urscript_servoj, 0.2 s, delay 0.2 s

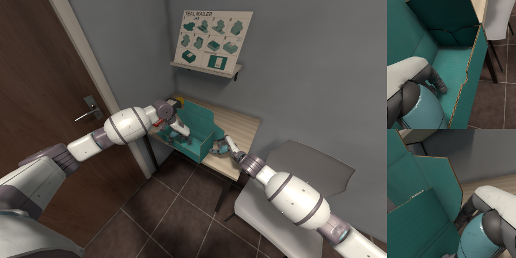R joints 58 38 -61 105 20 -22 90, 696 62 830, 8 83 -55, 99 1 17, 26, tips 19 28 153, 21 95 155, 9 54 85. L joints 63 50 -45 101 71 -76 -29, 665 262 815, -9 22 -97, -42 88 23, 64, tips 22 -4 153, 18 -123 153, 9 -54 91. Torso joints 462. Base. Head 18 44. Camera 201 23 1425, 69 22 -69, 30 -95 0
servoj([1.0188, 0.6695, -1.0733, 1.8335, 0.3405, -0.3754, 1.5706]) # right
rq_move(199) # right
set_thumb([0.019, 0.028, 0.153]) # right
set_index([0.021, 0.095, 0.155]) # right
set_middle([0.009, 0.054, 0.085]) # right
servoj([1.0983, 0.8788, -0.7783, 1.7713, 1.2432, -1.3186, -0.5080]) # left
rq_move(118) # left
set_thumb([0.022, -0.004, 0.153]) # left
set_index([0.018, -0.123, 0.153]) # left
set_middle([0.009, -0.054, 0.091]) # left
set_torso([0.462])
set_base([0.000, 0.000, 0.0000])
set_head([0.3061, 0.7638])

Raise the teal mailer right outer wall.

servoj([0.6974, 0.4884, -0.7733, 1.9256, -0.1100, -0.5607, 1.7294]) # right
rq_move(196) # right
set_thumb([0.022, 0.027, 0.153]) # right
set_index([0.021, 0.093, 0.155]) # right
set_middle([0.009, 0.054, 0.090]) # right
servoj([1.1197, 0.8588, -0.8153, 1.7456, 1.2111, -1.3710, -0.5024]) # left
rq_move(150) # left
set_thumb([0.022, -0.005, 0.153]) # left
set_index([0.022, -0.115, 0.155]) # left
set_torso([0.461])
